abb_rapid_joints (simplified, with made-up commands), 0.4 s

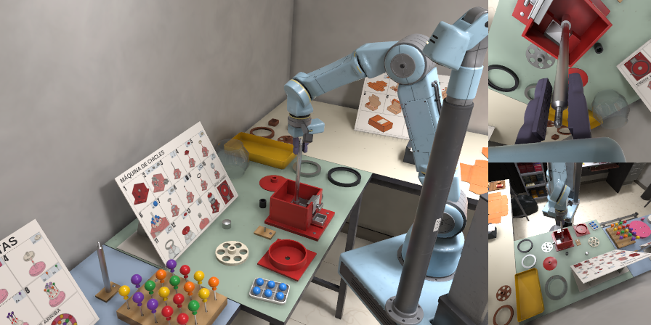R joints -42 16 -13 108 -13 67 9, 432 228 261, -1 0 -100, 1 100 0, 20. Torso joints 510. Base. Camera -616 843 918, 80 -33 -50, -38 -92 0
MoveAbsJ [-42.4,16.2,-13.4,108.0,-13.5,66.5,9.4], v10, fine, tool0;
g_MoveTo 19.9;
Set_torso [510.2];
Set_base [0.0,0.0,0.0];

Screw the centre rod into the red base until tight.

MoveAbsJ [-35.0,15.0,-3.9,109.3,-16.9,65.9,-35.2], v100, fine, tool0;
